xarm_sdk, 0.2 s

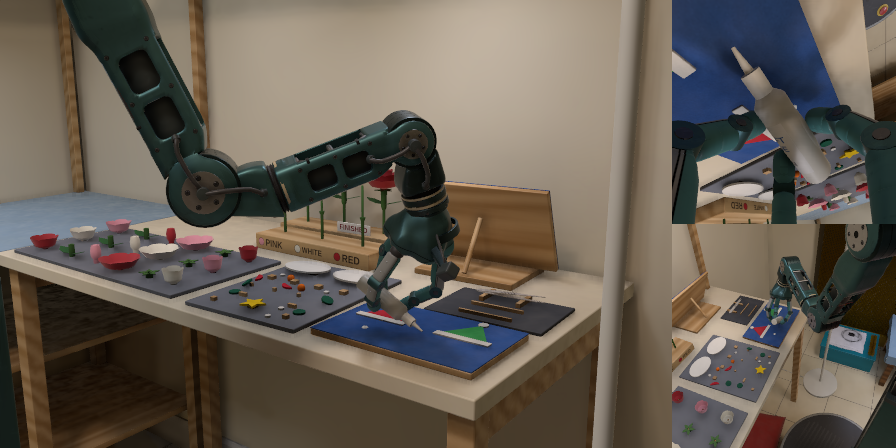R 436 -139 65, -10 46 -88, -66 63 41, 33, tips 0 -24 152, 24 14 153, -20 11 152. Base. Camera -219 -875 387, 59 78 -21, 79 -61 -2
arm.set_servo_cartesian([436.0, -139.2, 65.3, 155.3, 13.6, -140.1])
arm.set_gripper_position(190)
arm.move_thumb(0.0, -24.0, 151.6)
arm.move_index(24.0, 13.9, 153.3)
arm.move_middle(-19.8, 11.4, 151.8)
base.move(0.0, 0.0, 0.0)

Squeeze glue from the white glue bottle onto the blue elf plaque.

arm.set_servo_cartesian([443.7, -170.2, 58.2, 155.7, 13.9, -140.0])
arm.set_gripper_position(169)
arm.move_index(19.5, 11.6, 152.0)
arm.move_middle(-19.7, 10.8, 151.8)
base.move(0.1, 0.0, 0.0)
